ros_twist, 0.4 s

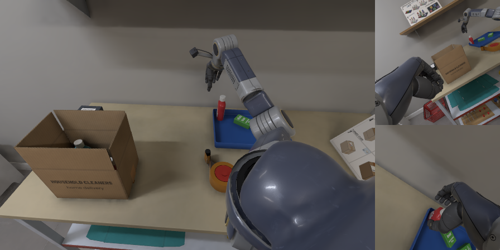R 537 -648 246, 8 3 -100, 68 -73 3, 53, tips 15 13 124, 21 81 125, 4 80 125, -13 81 122, -27 84 110. L 397 341 353, 9 -50 -86, -51 72 -47, 0, tips 15 -41 123, 21 -51 125, 5 -50 125, -13 -51 122, -28 -53 109. Base. Head -45 41. Camera 93 -60 630, 53 -54 -65, -71 -70 0

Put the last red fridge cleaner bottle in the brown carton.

right_twist: {linear: {x: -0.047, y: -0.220, z: -0.102}, angular: {x: 0.19, y: -0.11, z: -0.52}}
right_gripper: {position: 0.053}
right_thumb: {thumb_x: 0.000, thumb_y: 0.000, thumb_z: 0.000}
right_index: {index_x: 0.000, index_y: 0.000, index_z: 0.000}
right_middle: {middle_x: 0.000, middle_y: 0.000, middle_z: 0.000}
right_ring: {ring_x: 0.000, ring_y: 0.000, ring_z: 0.000}
right_little: {little_x: 0.000, little_y: 0.000, little_z: 0.000}
left_twist: {linear: {x: 0.000, y: -0.001, z: 0.000}, angular: {x: 0.00, y: 0.00, z: 0.00}}
left_gripper: {position: 0.000}
left_thumb: {thumb_x: 0.000, thumb_y: 0.000, thumb_z: 0.000}
left_index: {index_x: 0.000, index_y: 0.000, index_z: 0.000}
left_middle: {middle_x: 0.000, middle_y: 0.000, middle_z: 0.000}
left_ring: {ring_x: 0.000, ring_y: 0.000, ring_z: 0.000}
left_little: {little_x: 0.000, little_y: 0.000, little_z: 0.000}
cmd_vel: {linear: {x: 0.000, y: 0.000}, angular: {z: 0.000}}
head: {pan: 0.00, tilt: 0.00}
